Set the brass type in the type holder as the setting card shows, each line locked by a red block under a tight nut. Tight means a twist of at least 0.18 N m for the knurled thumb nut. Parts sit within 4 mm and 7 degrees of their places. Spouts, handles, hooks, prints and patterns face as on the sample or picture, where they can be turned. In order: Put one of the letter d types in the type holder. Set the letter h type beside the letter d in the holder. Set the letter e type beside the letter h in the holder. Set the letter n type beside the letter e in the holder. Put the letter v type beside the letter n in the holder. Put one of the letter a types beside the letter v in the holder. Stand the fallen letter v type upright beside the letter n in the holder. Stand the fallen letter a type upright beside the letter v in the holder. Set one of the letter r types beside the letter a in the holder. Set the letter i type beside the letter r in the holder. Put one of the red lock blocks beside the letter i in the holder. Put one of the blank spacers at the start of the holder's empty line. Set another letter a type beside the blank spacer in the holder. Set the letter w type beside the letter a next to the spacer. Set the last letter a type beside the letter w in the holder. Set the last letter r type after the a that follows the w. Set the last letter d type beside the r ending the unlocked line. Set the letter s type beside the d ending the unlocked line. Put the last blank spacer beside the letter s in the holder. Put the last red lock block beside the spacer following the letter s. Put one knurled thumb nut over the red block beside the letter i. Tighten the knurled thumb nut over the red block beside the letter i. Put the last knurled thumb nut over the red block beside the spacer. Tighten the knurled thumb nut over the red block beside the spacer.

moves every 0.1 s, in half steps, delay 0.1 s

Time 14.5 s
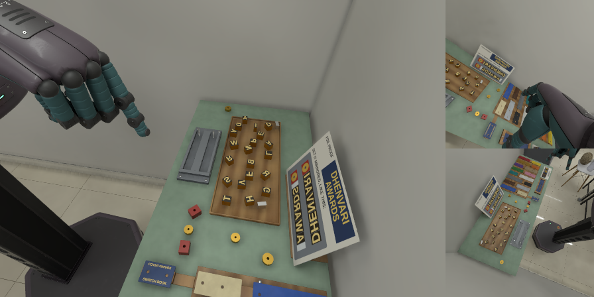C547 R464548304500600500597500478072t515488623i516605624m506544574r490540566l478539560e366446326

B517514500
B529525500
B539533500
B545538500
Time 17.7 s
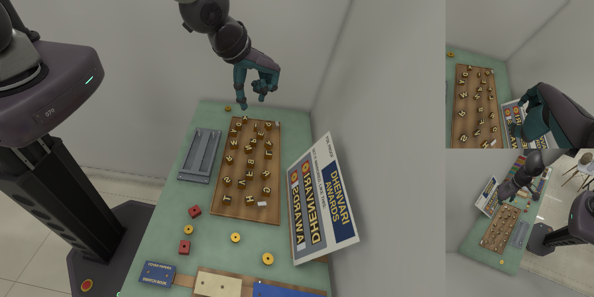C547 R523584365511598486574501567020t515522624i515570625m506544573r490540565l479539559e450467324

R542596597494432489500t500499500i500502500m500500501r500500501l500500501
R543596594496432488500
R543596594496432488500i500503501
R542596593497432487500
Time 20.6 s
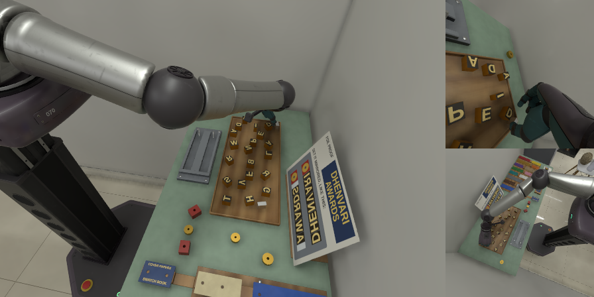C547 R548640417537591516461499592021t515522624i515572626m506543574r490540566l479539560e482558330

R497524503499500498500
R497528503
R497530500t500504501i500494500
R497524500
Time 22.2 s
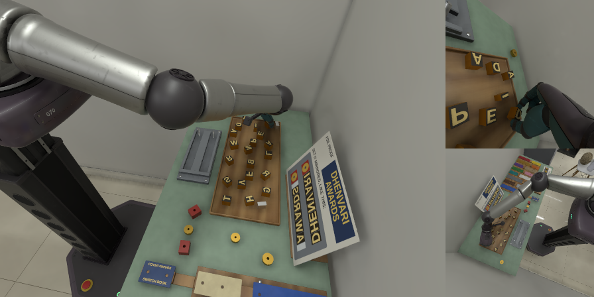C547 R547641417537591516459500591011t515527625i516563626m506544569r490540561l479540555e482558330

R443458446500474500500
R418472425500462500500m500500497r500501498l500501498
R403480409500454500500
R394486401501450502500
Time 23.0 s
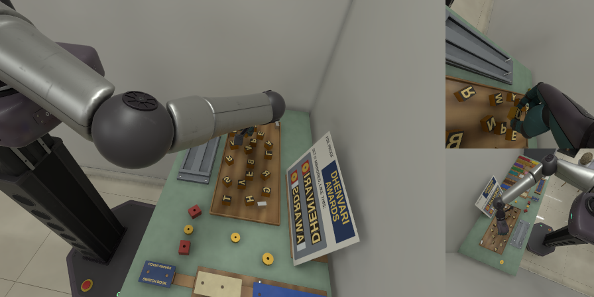C547 R518635391526591531422500563011t515528625i516563626m507545564r490542557l478541552e471553302

R390494399500444500500
R390496399500446503500
R394498401500448503500e453484443
R401502410500454503500e458488452
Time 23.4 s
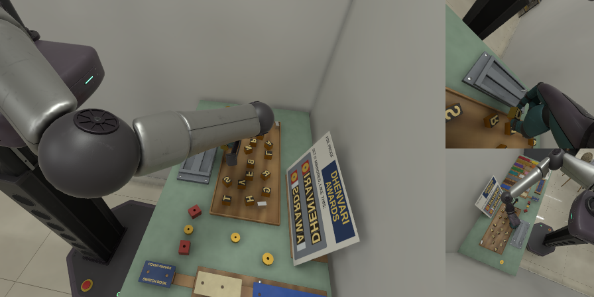C547 R501634375515591538407500537011t515528625i516563626m507545564r490542557l478541552e463550291

R415508424498460501500e463492461
R439516447498472501500
R462522466498482501500
R482518484
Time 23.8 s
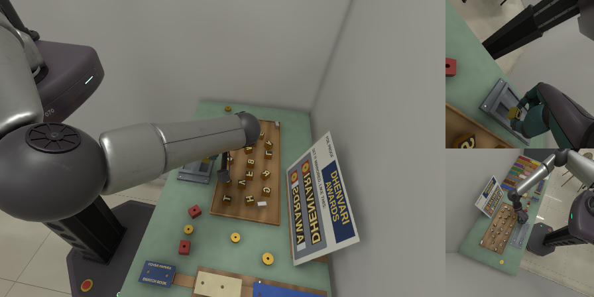C547 R489636364508591540402500519011t515528625i516563626m507545564r490542557l478541552e458549286

hold
hold
R497500500
hold
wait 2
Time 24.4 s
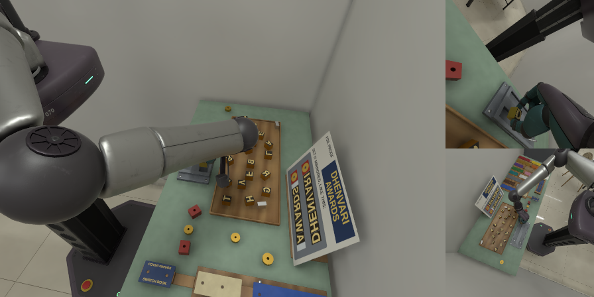C547 R488638364507592539402500518011t515528625i516563626m507545564r490542557l478541552e458550286

hold
R500500500
hold
hold
R498498501
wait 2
R497504500502502499500
R494512499503504497500
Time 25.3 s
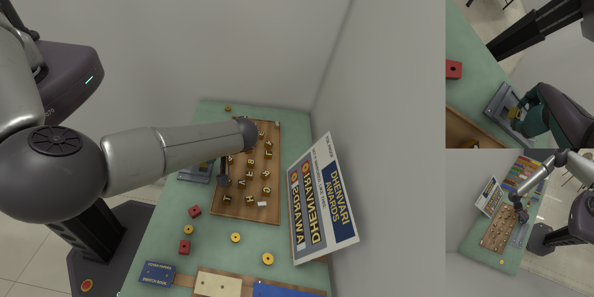C547 R488638364507592540402500518011t515528625i516563626m507545564r490542557l478541552e458550286

R493520498
R493526498
R496528498
R497526497
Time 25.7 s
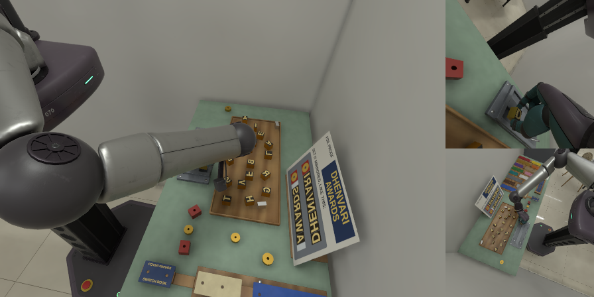C547 R488642364509591541402501519011t515528625i516563626m507545564r490542557l478541552e457552286

R497520497
R497514497
hold
Rt502511497i501491498r500501500
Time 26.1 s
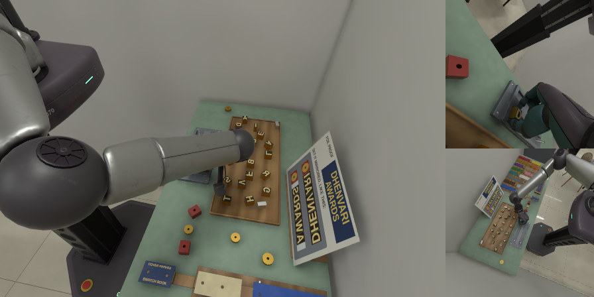C547 R488645363509591541402501519011t515527625i516563626m507545564r490542557l478541552e457554286

hold
hold
Rt501505499i501495499
R498500501t499500500i500500499r500499500
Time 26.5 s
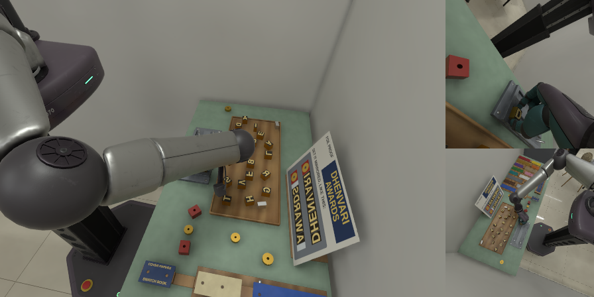C547 R488645363508591541402500519011t516528625i516563626m507545564r490542557l478541552e457554286

Rt500498500i500502500
R498496501t500499500i500501500
R497484500t500498500i500503500
R497470500500502500500t500496500i500505500
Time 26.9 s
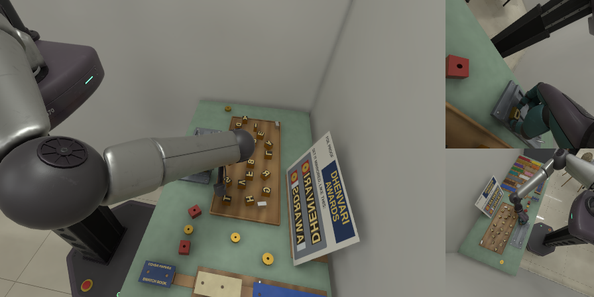C547 R488644363508591541402500519015t515525625i516565626m507545564r490541557l478541552e457553286

R500458497497512500500t500494500i500508500m500500502r500499502l500500502
R505452493496524501500t500497500m500497505r500499506l500500503e481474477
R514458489494546502500m500498508l500499503e464478465
R520468484491564505500t500501499i500501499m500499507l501497504e454480460
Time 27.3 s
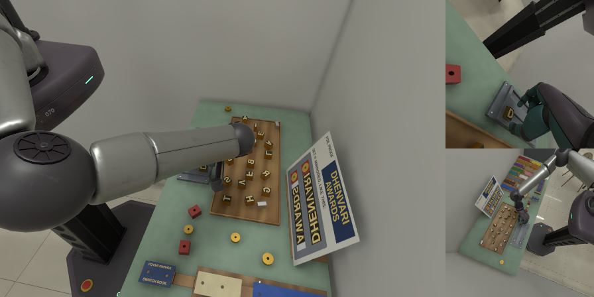C547 R489637362513592537405501530022t515521625i516572626m507542569r490540562l478541555e454549283

R528476477489582506500r500500502l501498504
R533482474489590509500m500501502r500500502l501499504
R537486473490594510500i499500500r500500502l500500502
R540490470493596511500r500500502l500500501
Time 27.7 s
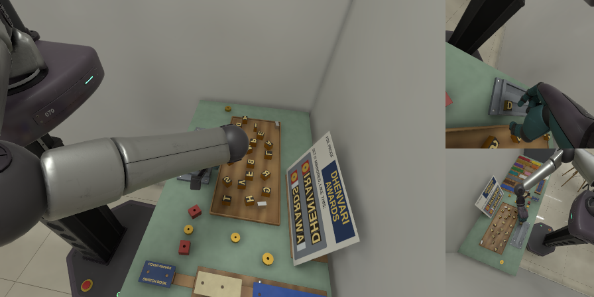C547 R495634358523595523430500571021t515522624i515572625m507543574r490540565l479539559e447545276

R543494470494596512500l500500501e464472475
R544496469494596512500e475464482
R544498469496596514500
R544498469499594514500
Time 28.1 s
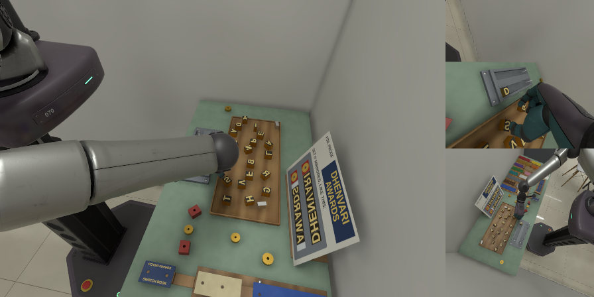C547 R502634352524597506477500597021t515522624i515573625m507543574r490540566l479539560e442539273

R546500468501596514500
R548500467503596513500
R546502468503596513500
R546502468506596513500m500500501
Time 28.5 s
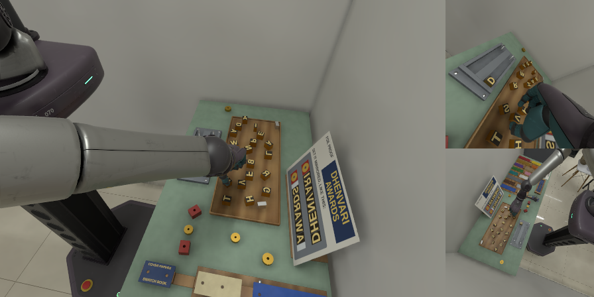C547 R509634346515599495530500595021t515522624i515573625m507543574r490540566l479539560e447526276

R546504468507596512500
R548506467510596510500
R546510465509594508500
R544512465511594507500
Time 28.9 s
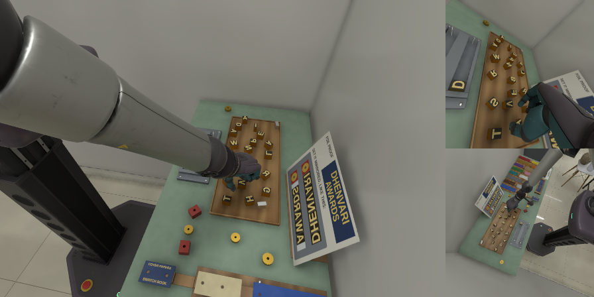C547 R517636341505600495575499566021t515522624i515573625m507543574r490540566l479539560e460511290

R538516467509586505500
R530520473508574504500
R520524481507552502500
R511528488504534502500
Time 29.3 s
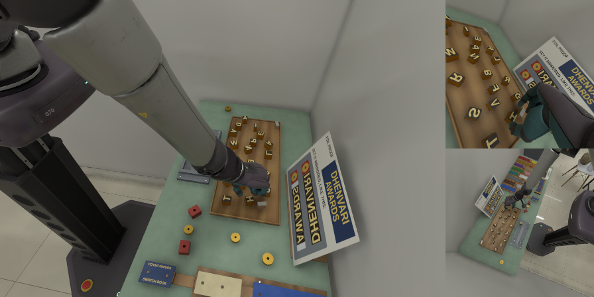C547 R522639337501600499596499528021t515522624i515573625m507543574r490540566l479539560e469507303

hold
R499512498
R497504500500502500500
hold
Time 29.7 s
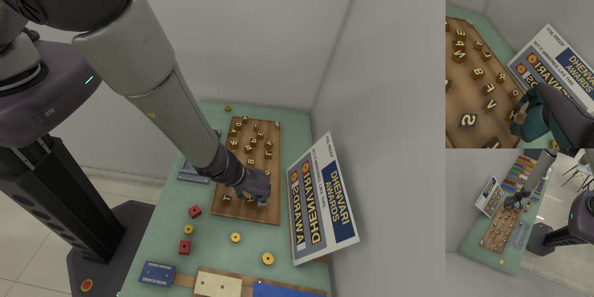C547 R523642336500600500598500521021t515522624i515573625m507543574r490540566l479539560e471509305

hold
hold
R500506500
R500514500
R500524500
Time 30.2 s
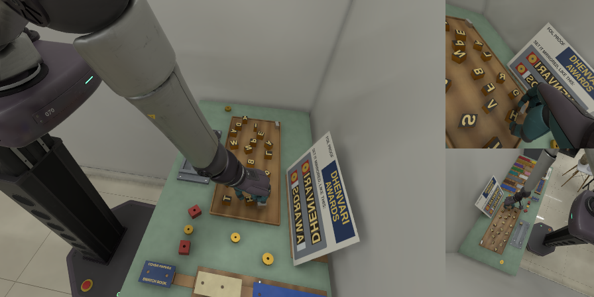C547 R523643336500600500598500521021t515522624i515573625m507543574r490540566l479539560e471510305

R500526500t499504500i500496500
R500522500
R500514500t500504500i500496500
Rt500503500i500496500
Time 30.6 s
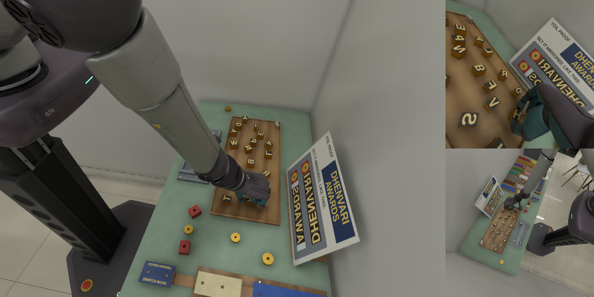C547 R523647336500600500598500521016t515525624i515569625m507543574r490540566l479539560e472513305

Rt500503500i500496500
Rt500503500i500496500
Rt500504500i500496500
Rt500499500i500495500
R497498500t500502499i500497499m500500499l500500499
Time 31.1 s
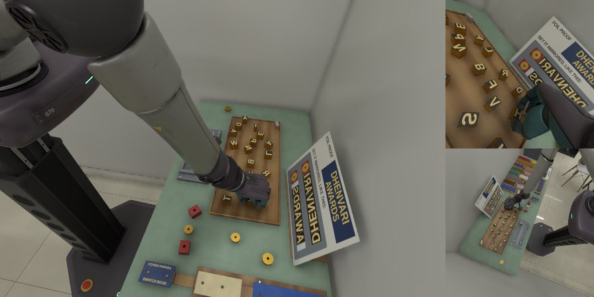C547 R524647336500600500598500521012t515528624i515565626m507543574r490540566l479539560e472514305

R497488500t501506498i501494498m500500497r500500497l501500497
R497472500t501508498
R497452503t501508499i501494499m500500497r500500497
R491440508500502500500m500500497r500500497l501500497
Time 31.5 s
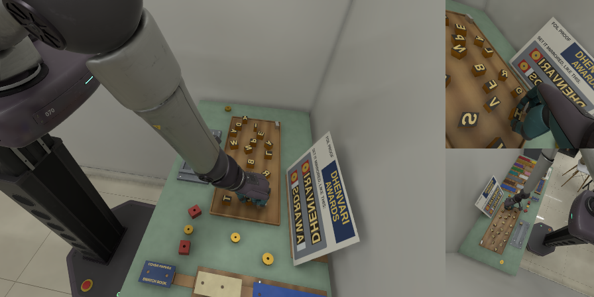C547 R523645336500600500598499521011t515528624i515564625m507543572r490540564l479539557e472511305

R476444522500506500500m500500497
R459456538500512500500i501493498m500500497r500500497
R437470562500520500500m500500497r500500497l500501498e516458564
R419480581500526500500e525470578
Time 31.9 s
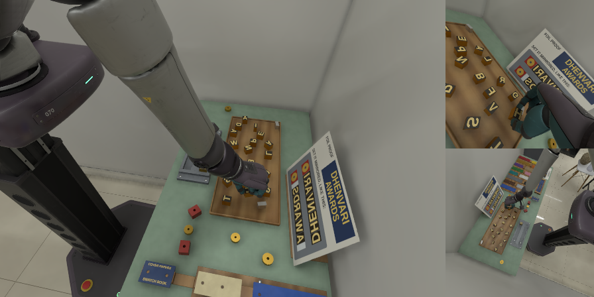C547 R520637340501600501599499517011t515528624i515564625m507544568r490540561l479539555e472502311

R407486591500532500500m500500497r500501498
R401490593498534501500
R401494593498534501500m500501498l500501499
R402496589498530501500
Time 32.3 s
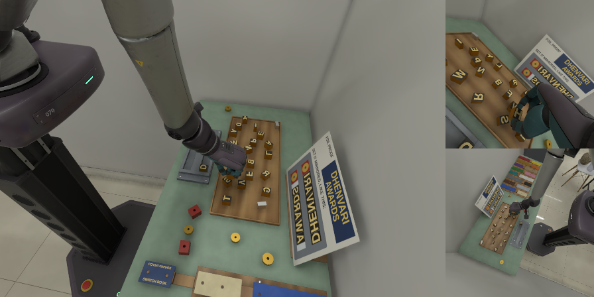C547 R505634355501600501600499499011t515528624i515564625m507544565r490541559l479540553e477499326

R414500578498526501500r500501499
R428506564500520500500
R452516542500514500500
R470522524
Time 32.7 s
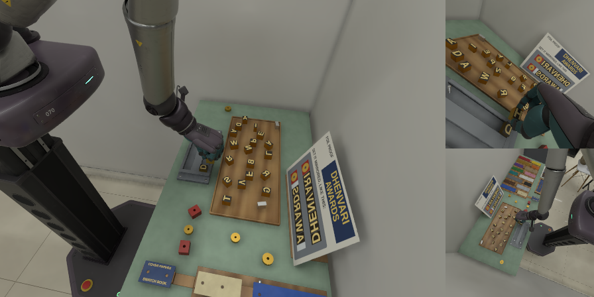C547 R492635367501600500599499485011t515528624i515564625m507545564r490542558l479541552e481504338

R488518510
hold
hold
hold
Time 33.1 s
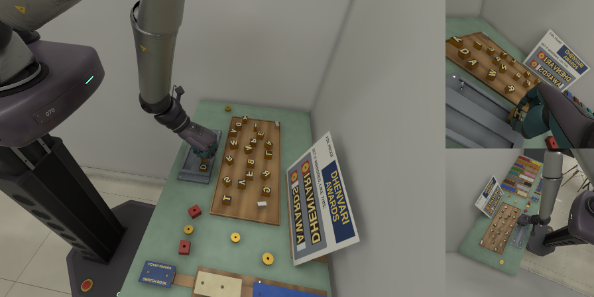C547 R490638370500600500598500482011t515528624i515564625m507545564r490542558l479541552e482507339

R497506497498500501500
R498512494e503514495
R497522493
R495528494500500503500
R496528495
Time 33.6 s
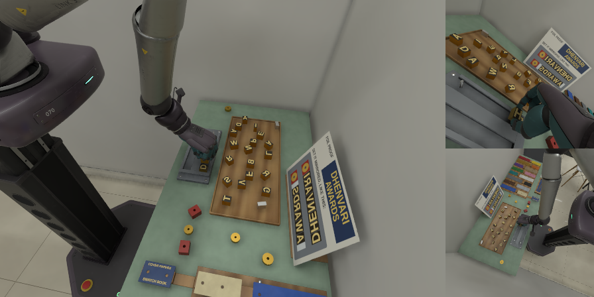C547 R489640369500600499598500483011t515528624i515564625m507545564r490542558l479541552e483510339

R497526497
R499520498
R497514497
hold
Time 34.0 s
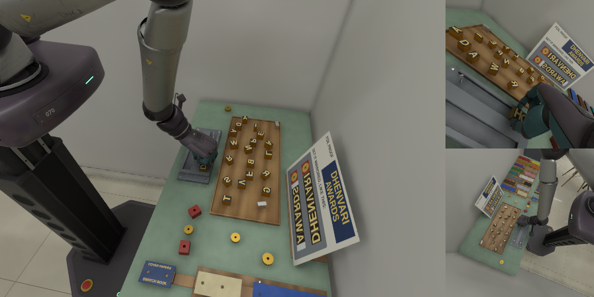C547 R489644369499600499598501482011t515528624i515564625m507545564r490542558l479541552e484514339

hold
hold
Rt500504499i500497499
Rt500501500i499500500
Rt500498500i500502500
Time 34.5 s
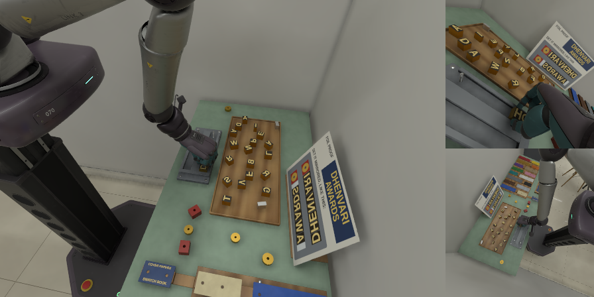C547 R489645368499600499598501483012t515528624i515564625m507545564r490542558l479541552e484514339

R499496498t500499500i500501500
R499488498t500497500i500503500
R500474500t500495500i500506500m500500501r500500501l500500501
R505460503500502500500m500499505r500500503l500499504
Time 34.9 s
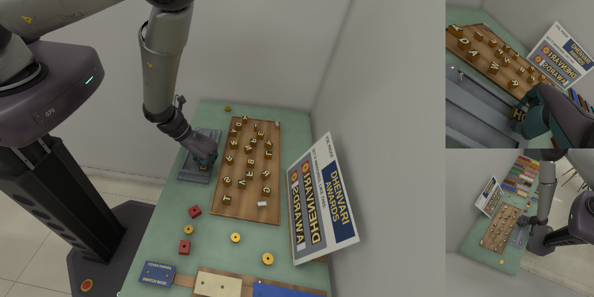C547 R489644368499600499598501482015t515525625i515566625m507545564r490542558l479541552e484513339

R514454511i500504500m499499507r500499504l500499503
R538458528500506500500t500499500m499499507l500499503
R562470545502508499500m499500505l500500503
R583482561502512499500m500500502r500500502e497482544
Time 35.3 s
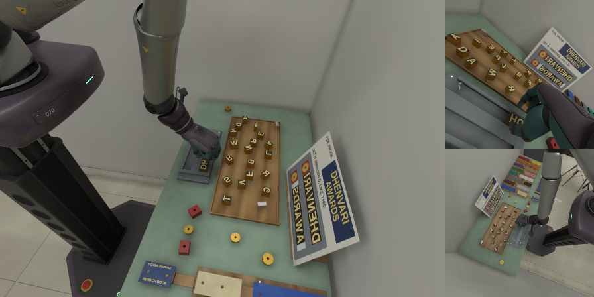C547 R493638371499600499598501481021t515522625i515572625m506543572r490541562l478540556e482505342

R596490571502514499500m500500502e500494551
R603494576499514498500r500500502l500500501e504506556
R607496578500514497500r500500502
R607500578502514499500
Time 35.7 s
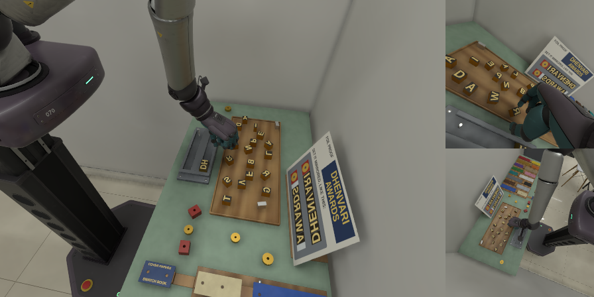C547 R509636382499600499596501473021t515521625i515572625m506543574r490541564l478540558e482505350

R606502576502516499500r500500502l501499501
R603504576502516499500
R599508574502514499500
R588514565502512499500
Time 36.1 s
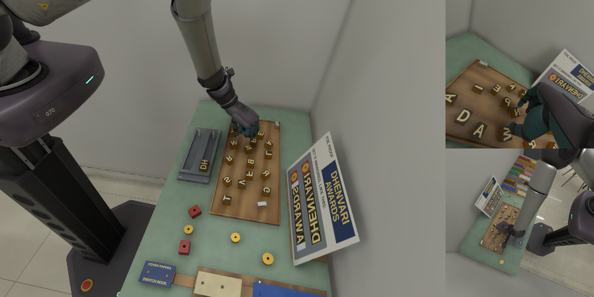C547 R527637395499600500594500465021t515521625i515572625m506543574r490540566l479539559e484511359

R574518553502510499500
R549522535
R526522520
R511516507499502498500
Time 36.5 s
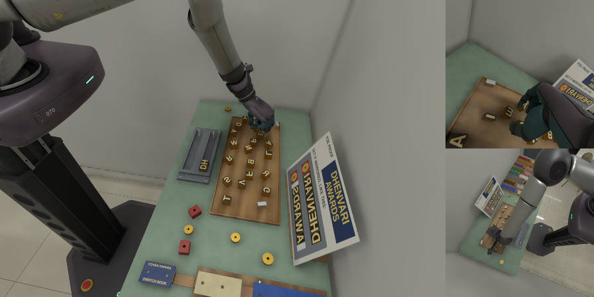C547 R538640404499600500592501460021t515521625i515572625m506543574r490540566l479539559e485519365

hold
hold
hold
hold
